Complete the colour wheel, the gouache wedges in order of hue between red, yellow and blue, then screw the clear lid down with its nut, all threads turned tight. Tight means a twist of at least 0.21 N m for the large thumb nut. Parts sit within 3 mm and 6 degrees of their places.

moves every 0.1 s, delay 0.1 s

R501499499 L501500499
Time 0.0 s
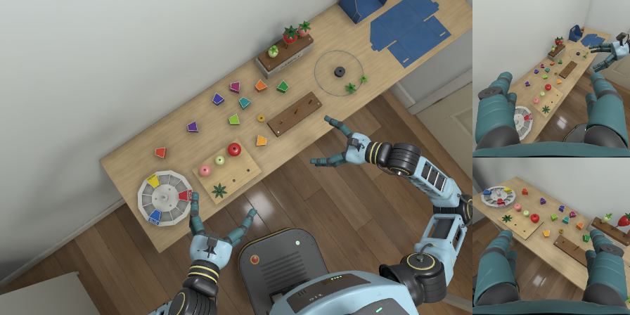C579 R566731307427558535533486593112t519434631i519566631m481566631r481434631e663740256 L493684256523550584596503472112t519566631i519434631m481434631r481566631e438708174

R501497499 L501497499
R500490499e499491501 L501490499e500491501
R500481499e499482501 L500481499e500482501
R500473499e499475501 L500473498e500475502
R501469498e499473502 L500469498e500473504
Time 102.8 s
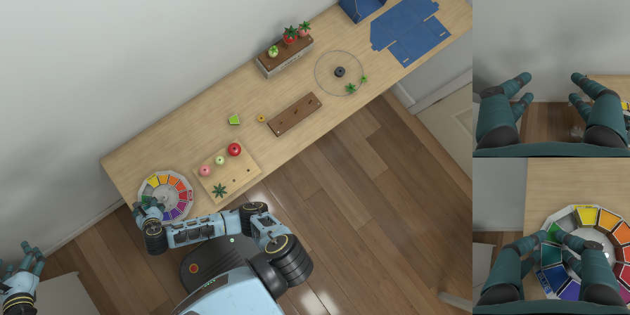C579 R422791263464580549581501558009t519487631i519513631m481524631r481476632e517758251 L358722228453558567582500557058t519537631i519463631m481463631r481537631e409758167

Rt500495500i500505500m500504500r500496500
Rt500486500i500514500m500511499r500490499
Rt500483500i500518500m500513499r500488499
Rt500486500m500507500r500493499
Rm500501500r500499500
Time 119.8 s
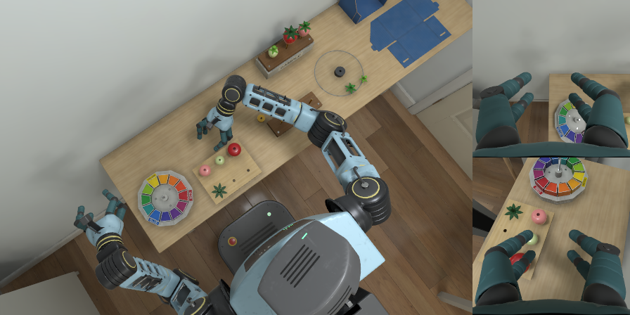C579 R485772324459578452424500565052t519466631i519534631m481534631r481466631e580735317 L408722261453558567582500557058t519537631i519463631m481463631r481537631e459758200

R557499553497531503500
R558500552498531503500
R559500550498531503500e559489490
R560500549498531504500e556485488
R561499547499531504500
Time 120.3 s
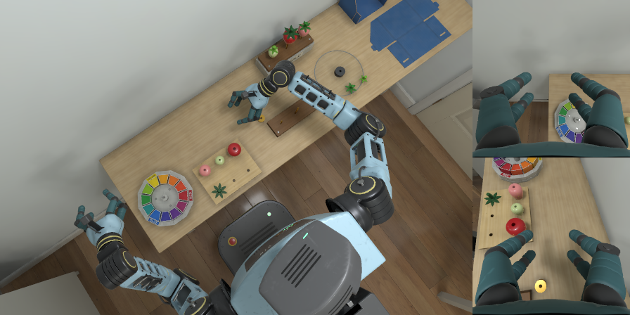C579 R508772346438574472459500591052t519466631i519534631m481534631r481466631e602734314 L408722261453557567582500557058t519537631i519463631m481463631r481537631e459758200

R563499545500531504500
R564499543500531504500
R565499541500532504500
R565499539501532504500
R566499537501532504500
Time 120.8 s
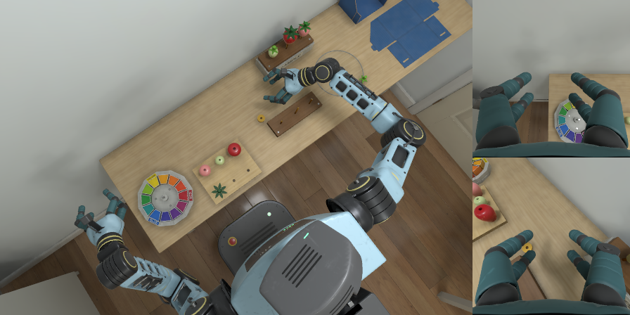C579 R539772369427568508511500599052t519466631i519534631m481534631r481466631e628722304 L408722261453557567582500557058t519537631i519463631m481463631r481537631e459758200

R567500535502532504500
R567501533502532504500
R568503530502532503500
R570505529503532503500
R572508527503533503500
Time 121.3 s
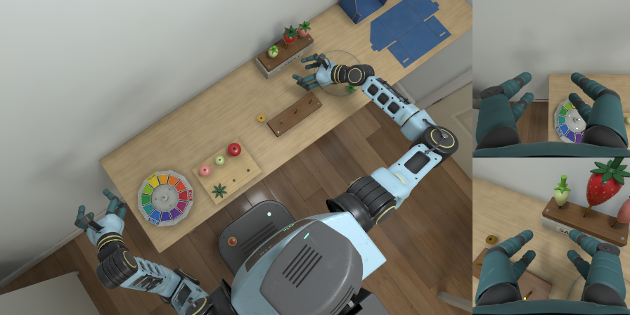C579 R569772384436564543556501583052t519466631i519534631m481534631r481466631e638714294 L408722261453557567582500557058t519537631i519463631m481463631r481537631e459758200

R572512524504533503500
R571519521504532502500e507499488
R567526519503529502500e503497496
R552533513503523501500e498504502
R535535508502516500500e493514502
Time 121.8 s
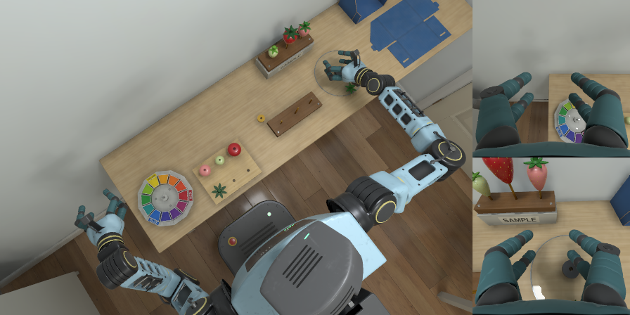C579 R597778394457559569585500552052t519466631i519534631m481534631r481466631e641716289 L409722261453557567582500557058t519537631i519463631m481463631r481537631e459758200

R518527503e493514502
Re496507501
hold
R501501498
hold
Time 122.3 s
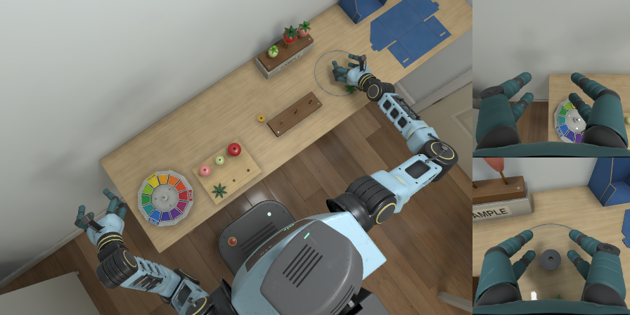C579 R606788397467557575592500540052t519466631i519534631m481534631r481466631e639720289 L409722261453558567582500557058t519537631i519463631m481463631r481537631e459758200

hold
R500506498
R500513497500500501500
R499518497
R499517498
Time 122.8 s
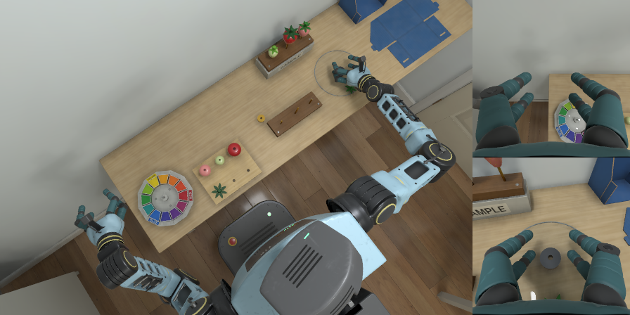C579 R607791396467558575592500540052t519466631i519534631m481534631r481466631e637725288 L409722261453558567582500557058t519537631i519463631m481463631r481537631e459758200

R499511498
hold
hold
R500499499
hold
Rt500506500i500494500m500494500r500506500
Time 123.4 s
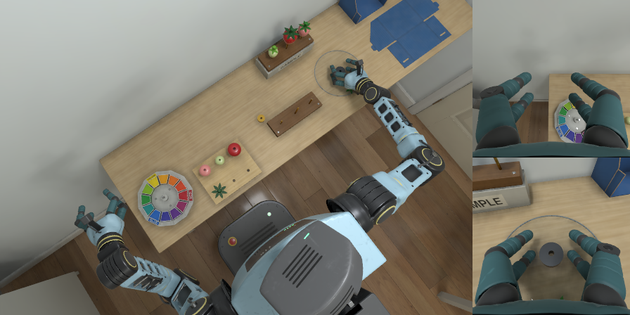C579 R606795396467557575592501540052t519466631i519534631m481534631r481466631e635729287 L409722261453558567582500557058t519537631i519463631m481463631r481537631e459758200

Rt500504499i500495499m500495499r500505499
Rt500515497i500478495m500478495r500522495
Rt500505500i500495500m500495500r500505500
Rt500504501i500496501m500496501r500504501
Rt500503499i500494499m500491498r500510498
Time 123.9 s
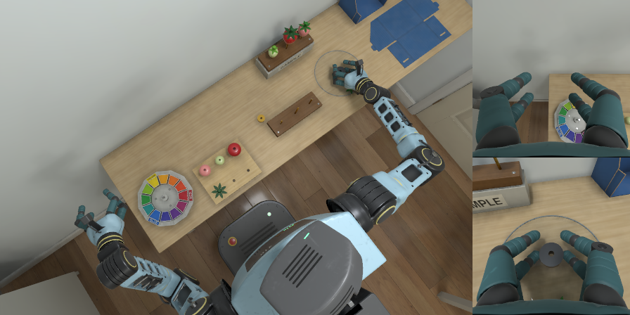C579 R606795396467557575592501540029t519476630i519521629m481526630r481474631e635729287 L409722261453558567582500557058t519537631i519463631m481463631r481537631e459758200

Rt500516494i500476491m500472490r500528490
Rt500524490i500465482m500462482r500538481
Rt500515494i500477489m500468486r500532486
Rt500488505i500519507m500499501r500501500
R499499500
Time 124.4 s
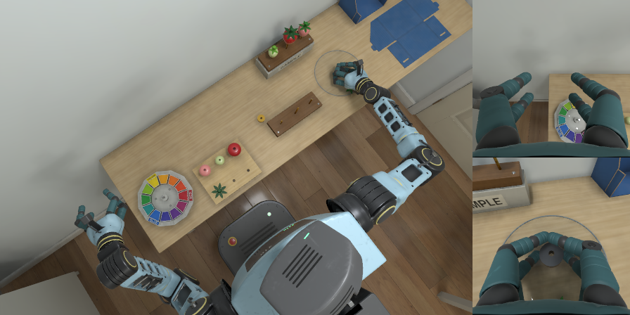C579 R606795396467557575592501540000t519490625i519502623m481524631r481476631e635729287 L409722261453558567582500557058t519537631i519463631m481463631r481537631e459758200

R497499507m500498501
R494499515r500503500
R491499522m500496500
R490499524m500495499r500504500
R490499524r500505500
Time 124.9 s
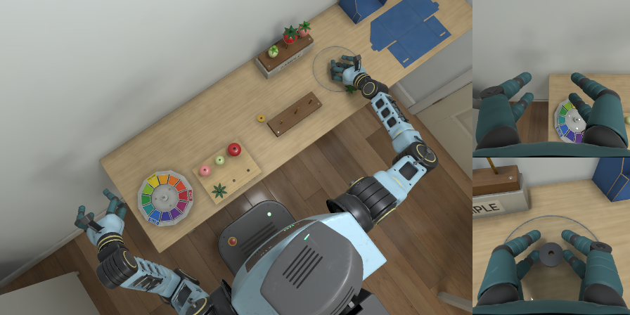C579 R604795403467557575592501540030t519477631i519523631m481526632r481474631e630732293 L408722261453558567582500557058t519537631i519463631m481463631r481537631e459758200

R491499521m500494499
R494499513r500506499
Rm500494498
Rr500507499
Rm500493498
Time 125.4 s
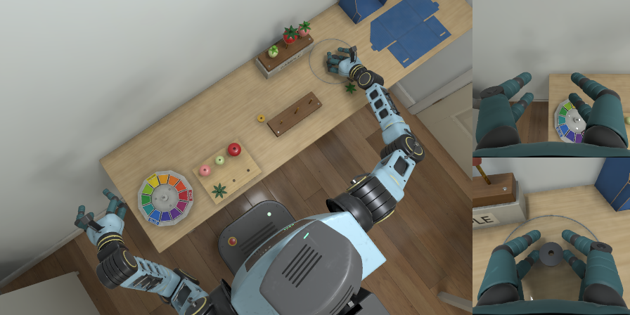C579 R602795409467557575592501540030t519477631i519523631m481525632r481474632e625734297 L408722261453558567582500557058t519537631i519463631m481463631r481537631e459758200

Rr500508498
hold
Rm500492498r500508498
R499499498r500508498
R498499498m500491498r500509498
hold
Rr500509497
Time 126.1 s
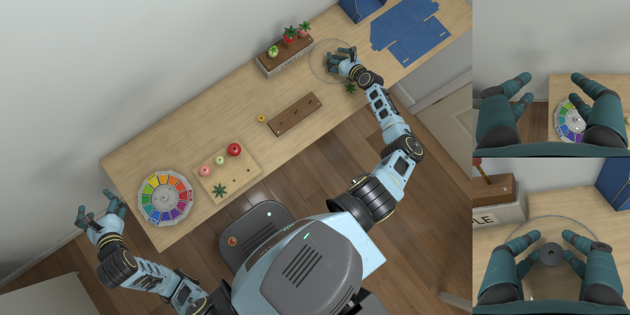C579 R601795409467557575592501540030t519477631i519523631m481526631r481475632e625734297 L409722261453558567582500557058t519537631i519463631m481463631r481537631e459758200

Rm500490497r500510497
hold
Rm500489497
R500495499r500510497
R500489499
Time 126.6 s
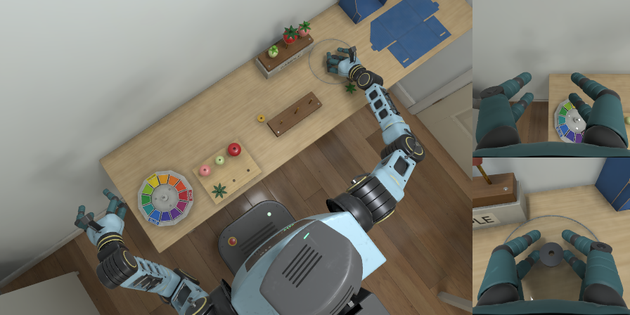C579 R601795409467557575592501540030t519477631i519523631m481526631r481475631e625734297 L408722261453558567582500557058t519537631i519463631m481463631r481537631e459758200

R501477499m500488497r500511497e515478502
R501465498
R503451497
R504442494m500487497r500512497
R502442489e524455492
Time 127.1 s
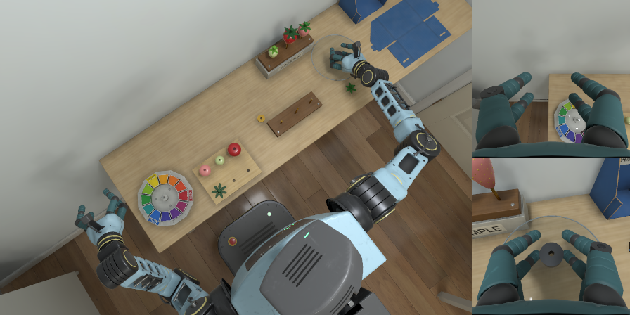C579 R602784409467557575592500539030t519477631i519523631m481525631r481475631e632723298 L409722262453557567582500557058t519537631i519463631m481463631r481537631e459758200

R504450481e521480478
R509463481m500486496e516500473
R511478487r500513497e510504480
R507489494
Rm500485496
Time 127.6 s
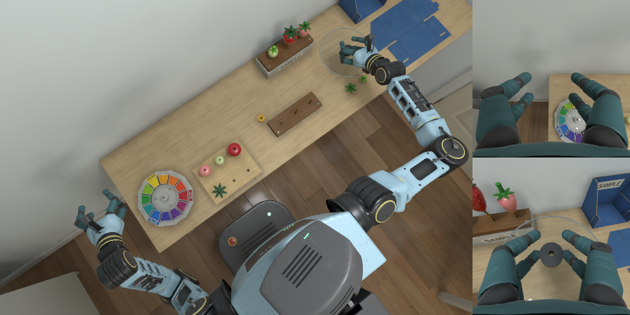C579 R605765403467558575592500540030t519477631i519523631m481525631r481475631e641713290 L409722261453557567582500557058t519537631i519463631m481463631r481537631e459758200

Rr500514497
hold
Rm500485496
Rt500502500i500498500r500515496
Rt500511500i500489500
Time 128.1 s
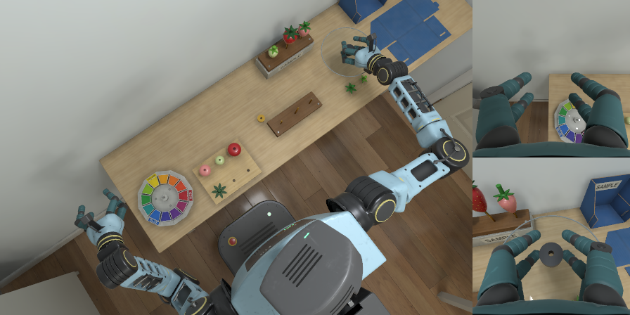C579 R605765403467557575592501540030t519477631i519523631m481525631r481475632e641713290 L408722261453558567582500557058t519537631i519463631m481463631r481537631e459758200

hold
hold
hold
hold
hold
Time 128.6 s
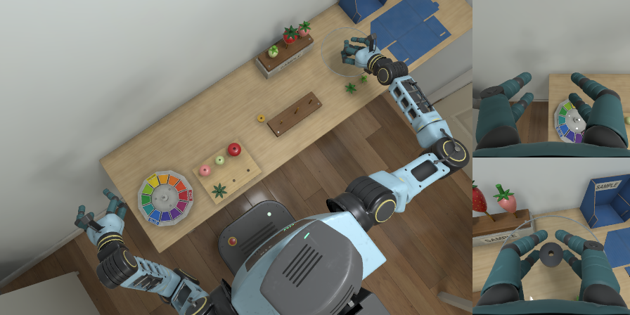C579 R606765403467557575592501540008t519488631i519513631m481525631r481475632e641713290 L409722261453558567582500557058t519537631i519463631m481463631r481537631e459758200

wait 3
B500502500
B500509500
B500521500
B500534501
B500545501
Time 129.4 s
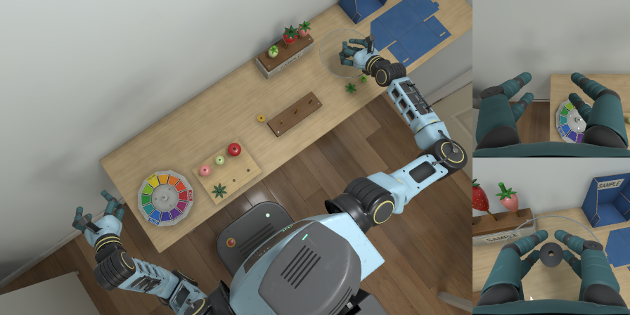C579 R601766400467557575592501540008t519488631i519513631m481525631r481475632e634713285 L405721259453558567582501557058t519537631i519463631m481463631r481537631e452758195

B500554501
B500559501
B500561501
B499560501
B499556501
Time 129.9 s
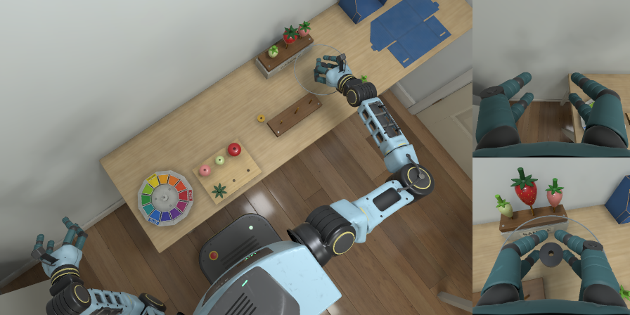C579 R577765383467557575592500540008t519488631i519513631m481525631r481475632e613713270 L380722241453558567582500558058t519537631i519463631m481463631r481537631e432758180

B500549501
B500540501
B500529501
B500516500
hold
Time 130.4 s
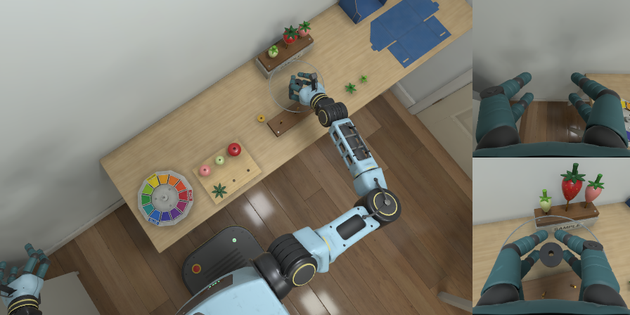C579 R555764369467557575591500541008t519488631i519513631m481525631r481475632e593713256 L359722225453558567582500558058t519537631i519463631m481463631r481537631e411758166

hold
hold
hold
hold
hold
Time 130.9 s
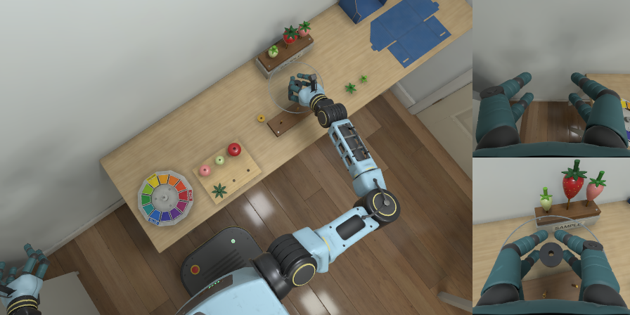C579 R556765369466557575591501541008t519488631i519513631m481525631r481475632e592713255 L360722226453558567582500558058t519537631i519463631m481463631r481537631e411758165

hold
hold
R487499488500499500500e501509492
R473499475500498500500e503514484
R458498463500497500500
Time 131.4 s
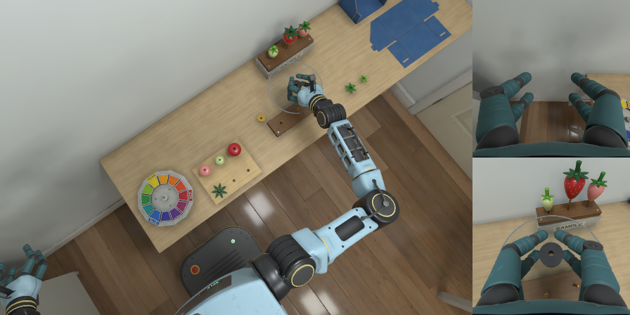C579 R553765367466558574591501541008t519488631i519513631m481525631r481475632e592715253 L360722226453558567582500558058t519537631i519463631m481463631r481537631e410758165

R451498456500497500500
R446498452500496500500
R444498451500496500500
R442498451500496501500e493526481
R442499450500496501500e491524484
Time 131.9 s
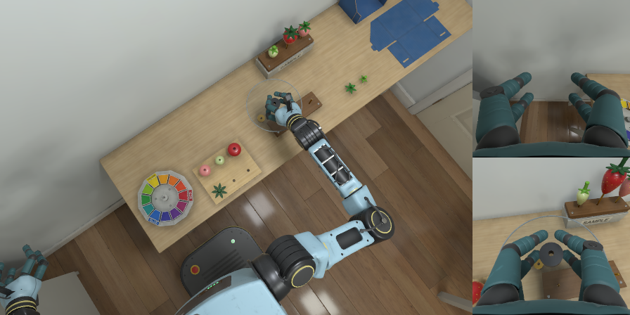C579 R531765348463558573589500545008t519488631i519513631m481525631r481475632e591727242 L359722226453558567582500558058t519537631i519463631m481463631r481537631e410758165

R442499450500495501500e489524487
R442499450500495500500e486525490
R442499450500495500500e484525494
R442499450500495501500e481525496
R443499450500495501500e478526498
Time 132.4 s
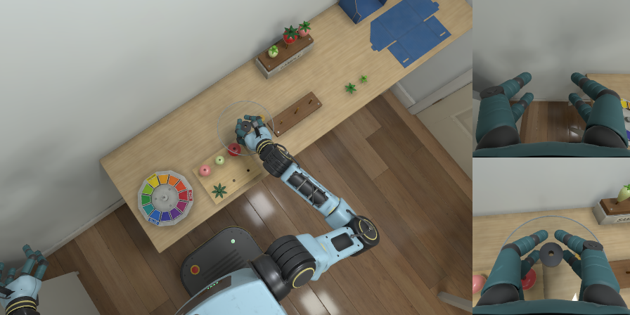C579 R505765327459557571586500550008t519488631i519513631m481525631r481475632e584738238 L359722225453558567582500558058t519537631i519463631m481463631r481537631e410758165

R443499451499495501500e473528499
R443499451499495500500e468529499
R443499450500495500500e464530498
R443500450500495500500e460530496
R443501450500495501500e456529493
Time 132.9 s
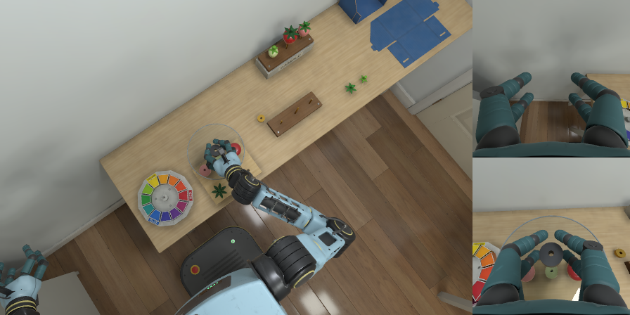C579 R479765306455557568583500555008t519488631i519513631m481525631r481475632e570752236 L359722225453558567582500558058t519537631i519463631m481463631r481537631e410758165

R443501450499495501500e453526490
R444502451499495501500e452523487
R445504451499495500500e452518486
R446506452500496500500e454514485
R452508457500496500500e460510486
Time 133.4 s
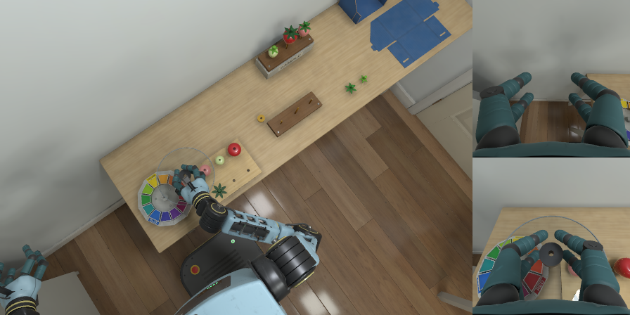C579 R453766285451557565580500560008t519488631i519513631m481525631r481475632e548762231 L359722225453558567581500558058t519537631i519463631m481463631r481537631e410758165

R459510464500496501500e468507487
R469513472e478504489
R478514479
R488516487499498500500
R495516493
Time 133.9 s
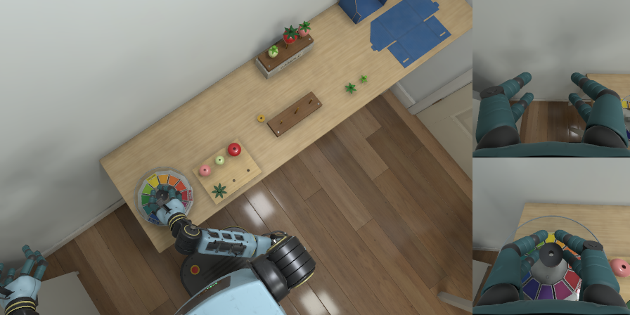C579 R437771271448557564578500563008t519488631i519513631m481525631r481475632e538764226 L359722225453558567582500558058t519537631i519463631m481463631r481537631e410758165

R500512498
hold
hold
hold
hold
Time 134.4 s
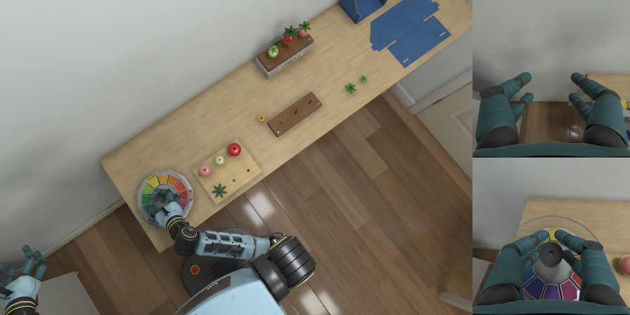C579 R436775270448558563577501564008t519488631i519513631m481525631r481475632e538763226 L359722225453558567582500558058t519537631i519463631m481463631r481537631e410758165

hold
hold
R502500500
hold
hold
R501499500
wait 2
R502501502501500501500
R502503504
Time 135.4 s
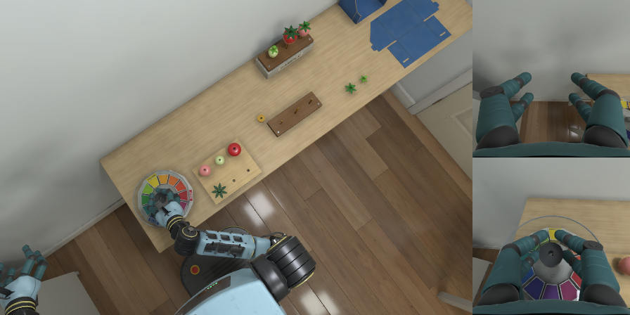C579 R437775271447557563577501564008t519488631i519513631m481525631r481475632e539763226 L359722225453558567582500558058t519537631i519463631m481463631r481537631e410758165

R502506504501500501500
R502507502
R502509500
R502510499
R501513499
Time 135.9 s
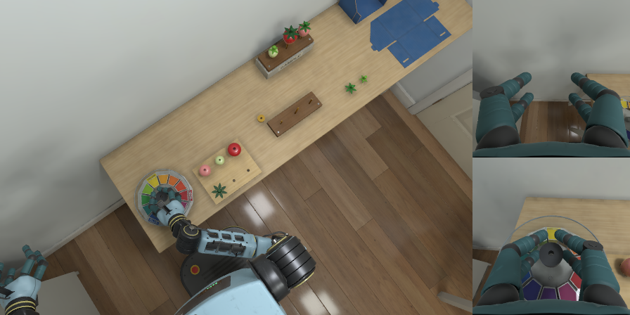C579 R437779272447556563577501564008t519488631i519513631m481525631r481475632e540763226 L359722225453558567582500558058t519537631i519463631m481463631r481537631e410758165

R501515500e503500502
R501515500e503500503
R501513500
R501508499
hold
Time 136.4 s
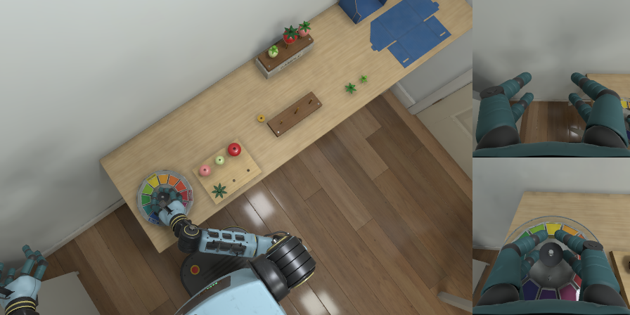C579 R437785272447556563577501564008t519488631i519513631m481525631r481475632e541763227 L359722225453558567582500558058t519537631i519463631m481463631r481537631e410758165

hold
hold
R501500500m500489497r500511497
Rm500496499r500504499
Rt500499500i500501500m500501500r500499500
Rt500496500i500504500m500503500r500497500
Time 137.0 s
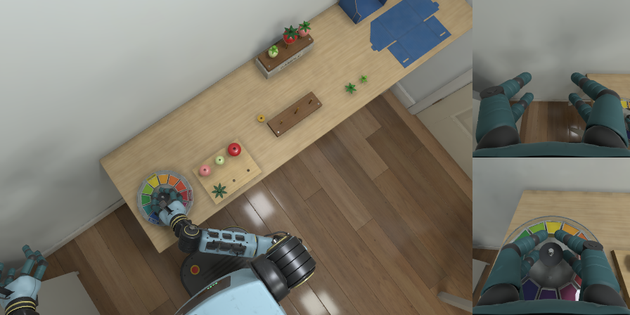C579 R437786272447556563577501564009t519488631i519513631m481526631r481474632e541763227 L359722225453558567582500558058t519537631i519463631m481463631r481537631e410758165

Rt500494500i500506500m500505500r500495500
Rt500480500i500520500m500517499r500484499
Rt500478500i500522500m500517500r500484499
Rm500510500r500490500
Rm500501500r500500499
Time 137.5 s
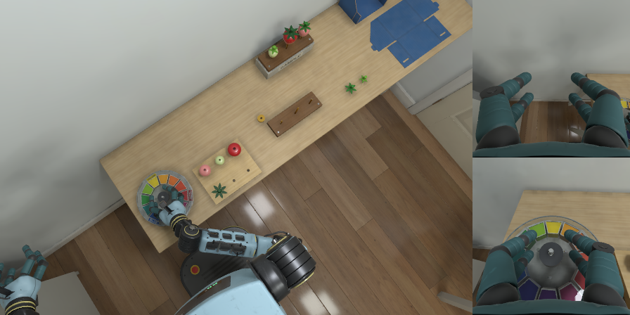C579 R437786272447556563577501564046t519468631i519530632m481540631r481460631e541763227 L359722225453558567582500558058t519537631i519463631m481463631r481537631e410758165

Rm500496500r500504500
hold
hold
R501494499
R502489500
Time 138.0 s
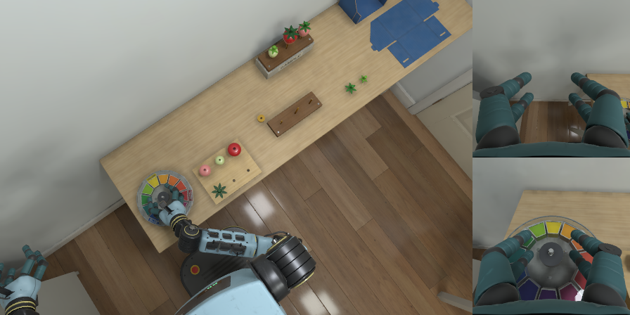C579 R437785272447556563577501564058t519463631i519537631m481538631r481463631e541763227 L359722225453558567582500558058t519537631i519463631m481463631r481537631e410758165

R503480501500498500500
R507476505499495499500
R517476513497487497500e521494529
R528481522496478495500e538486549
R536485529495471493500e551473565
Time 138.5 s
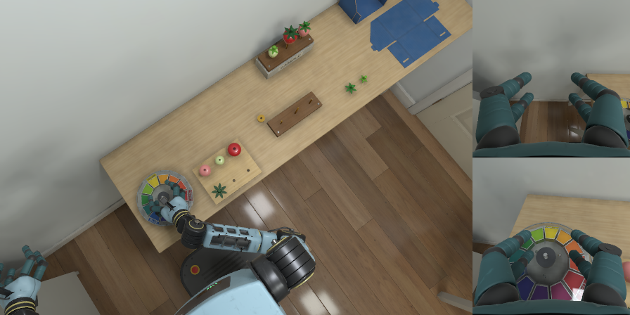C579 R440777274442559557570501571058t519463631i519537631m481538631r481463631e544763230 L359722225453557567582500558058t519537631i519463631m481463631r481537631e410758165

R539489533494467491500
R540491535495465490500
R540492536496464489500
R540493537497464489500
R540493539498465489500
